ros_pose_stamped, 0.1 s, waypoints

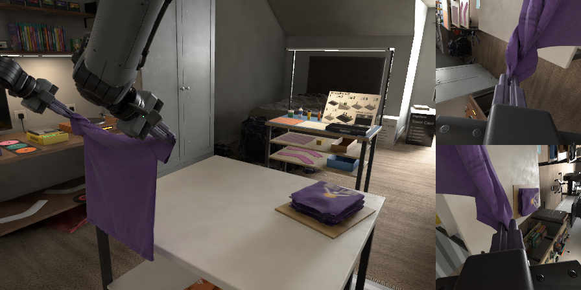R 447 -258 388, 76 0 -65, 65 0 76, 4. L 448 197 387, 77 0 -64, -64 0 -77, 3. Base. Camera -42 -773 577, 77 57 -29, 60 -80 1
right_pose: {position: {x: 0.4470, y: -0.2582, z: 0.3876}, orientation: {x: 0.642, y: 0.641, z: 0.298, w: 0.297}}
right_gripper: {position: 0.0037}
left_pose: {position: {x: 0.4476, y: 0.1971, z: 0.3872}, orientation: {x: -0.641, y: 0.641, z: -0.299, w: 0.298}}
left_gripper: {position: 0.0034}
base: {forward: 0.0000, left: 0.0000, turn_left: 0.000}

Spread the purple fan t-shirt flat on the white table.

right_pose: {position: {x: 0.4492, y: -0.2581, z: 0.3894}, orientation: {x: 0.642, y: 0.642, z: 0.297, w: 0.296}}
right_gripper: {position: 0.0000}
left_pose: {position: {x: 0.4494, y: 0.1968, z: 0.3880}, orientation: {x: -0.641, y: 0.642, z: -0.297, w: 0.299}}
left_gripper: {position: 0.0000}
base: {forward: -0.0117, left: 0.0000, turn_left: 0.000}
